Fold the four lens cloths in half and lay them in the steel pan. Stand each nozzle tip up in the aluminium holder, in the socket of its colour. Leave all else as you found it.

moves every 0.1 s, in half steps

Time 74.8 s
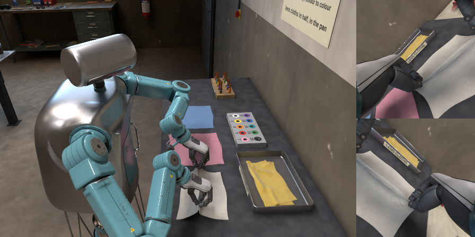C532 R515690423503600500600497496000t515534624i521546624m504548623e473665355 L517690472503600500400503504000t514462624i522451625m505449624e496645546

R519460502500500496500 L519460502500500496500
R519460502500500496500 L519460502500500496500
R521458503500500496500 L519460502500500496500e508472502
R522460504500500496500 L520460505500498496500e508470502
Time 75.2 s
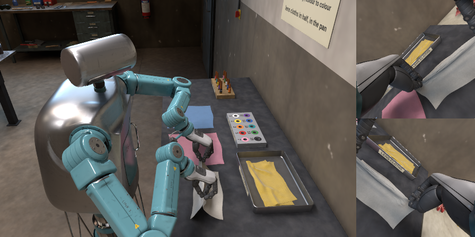C532 R520682424507600500600493496000t514535624i521546624m504548623e478663357 L521682472506600500400506504000t514462624i522451625m505449624e498640547

R524462505500500496500 L522462506500498496500
R527462508500498496500 L525462507500498496500
R531462510500498496500 L528462511501498494500
R531462510501498494500e527478513 L528462511501498494500
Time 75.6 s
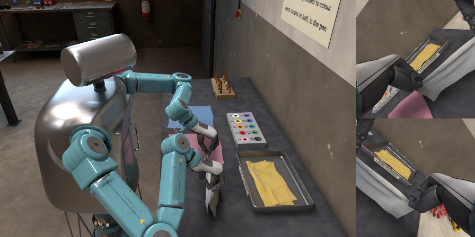C532 R526673425510599500599490498000t514535623i521546624m504548623e483660360 L527673474510599500401510502000t514462624i522451625m505449624e499635548

R530462512501498494500 L528462511500498496500
R531460510501498494500 L531460510500498496500
R532460511499498493500 L531460510501498494500
R536464513499498493500 L532464511501498494500
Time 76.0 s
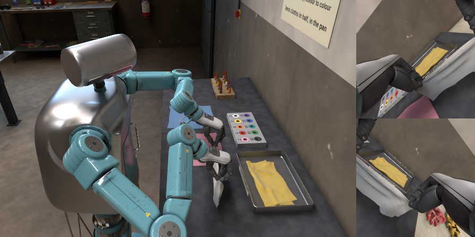C532 R533665428515599500599485499000t514535623i521546624m504548623e489655364 L533665476514599500401514501000t514462624i522451625m505449624e499631549

R541468512501498494500 L538468513499498493500
R546476515501498494500 L543476516499498493500e496480514
R550484515501498494500 L547482518499498493500
R552486516501498494500 L550484517501498494500
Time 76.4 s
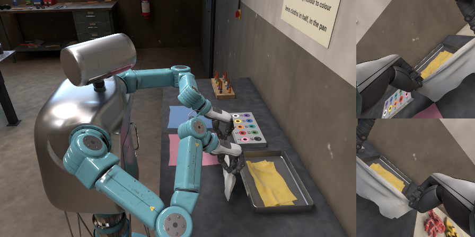C532 R543660431519598500598481500000t514535623i521546624m504548623e493652367 L543660479519598500402519499000t514462624i522451625m505449624e499627551

R555488515501498494500 L552486516502498492500
R555486515499496493500 L552484516500498491500
R553486514500496491500 L551486518499498493500
R553490514502498492500 L552490516499498493500i498507497
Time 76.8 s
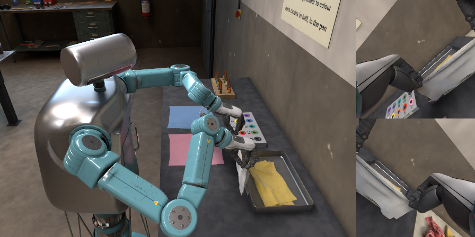C532 R555657434523597501597477503000t514535623i521546624m504548623e496650371 L555657483523597500403523498000t514462624i522451625m505449624e499626552

R556494513502500492500 L554496512502498492500
R556498508501500494500 L554500508502500492500e503498493
R556500508501500494500 L554502508499500493500e503498493
R555502506500500491500 L554500508499500493500e503498493
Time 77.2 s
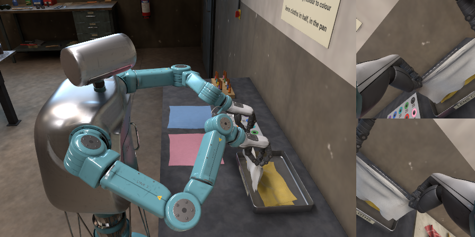C532 R568657436528596501596472502000t514535623i521546624m504548623e499648375 L567657484528596501404528497000t514462624i521452625m505449624e499625551

R554504508500500491500 L551502509501500494500
R554502508502500492500 L551502509501500494500
R554500508502500492500e510488516 L551504509499500493500
R552502507501500494500 L549502508500500491500
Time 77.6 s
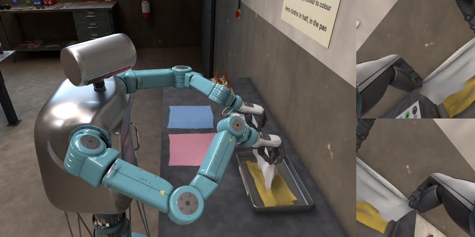C532 R579657437533595501594467502000t514535623i521546624m504548623e501646379 L578657486533595501405533497000t514462624i521452625m505449624e500626548

R550504506501500494500 L548502507
R548506507501500494500 L548506507501500494500
R547510504501500494500 L545510503499500493500
R543514503501500494500 L543516503
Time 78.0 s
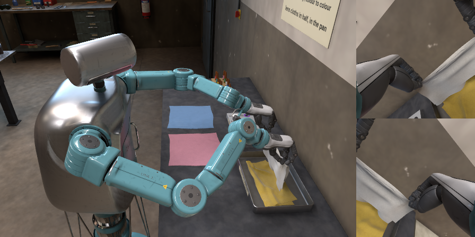C532 R590659438536593501593464502000t514535623i521546624m504548623e503645384 L588659487536593501407536498000t514462624i521452625m505449624e501627544

R541518502501500494500 L541518502500500496500
R541520502501500494500 L539520501501500494500e506504478
R541520502500500496500 L539520503501500494500
R541518502500500496500 L539516503500500496500
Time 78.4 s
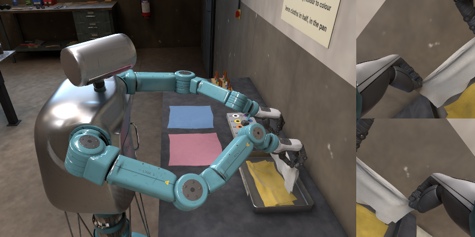C532 R599663439539592501592461502000t514535623i521546624m504548623e504644389 L597663487539592501408539498000t514462624i521452625m505449624e503628539

R539518501501500494500 L539518503500500496500
R539520501501500494500 L539518503500500496500
R535518501500500496500 L535518501500500496500
R522510501 L522510501
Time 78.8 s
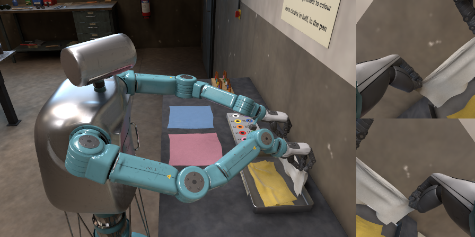C532 R607667439542591501591458502000t514535623i521546624m504548623e505643395 L605667488542591501409542498000t514462624i521452625m505449624e504630532

hold
hold
hold
hold
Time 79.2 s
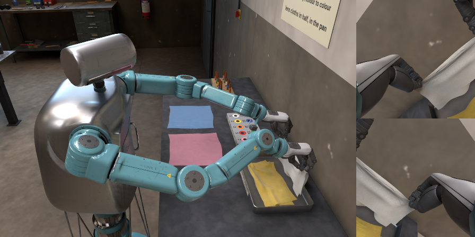C532 R607667439542591501591458502000t514535623i521546624m504548623e505643396 L605666488542591501409542498000t514462624i521452625m505449624e504631531

R501500498
hold
hold
R500500500
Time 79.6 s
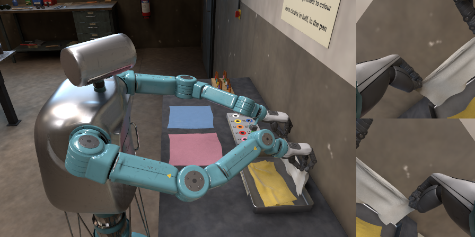C532 R607667439542591501591458502000t514535623i521546624m504548623e505643396 L605667488542591501409542498000t514462624i521452625m505449624e504631531

hold
L500500500
hold
hold
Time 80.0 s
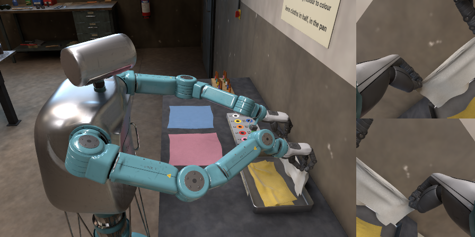C532 R607667439542591501591458502000t514535623i521546624m504548623e505643396 L605667488542591501409542498000t514462624i521452625m505449624e504631531

hold
hold
hold
hold
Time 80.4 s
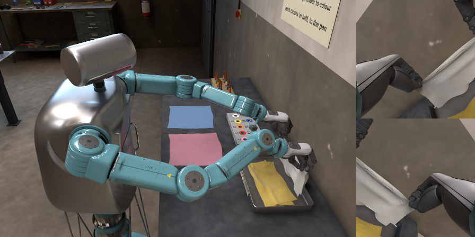C532 R607667439542591501591458502000t514535623i521546624m504548623e505643396 L605667488542591501409542498000t514462624i521452625m505449624e504631531

hold
hold
hold
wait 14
R497512501 L498512499
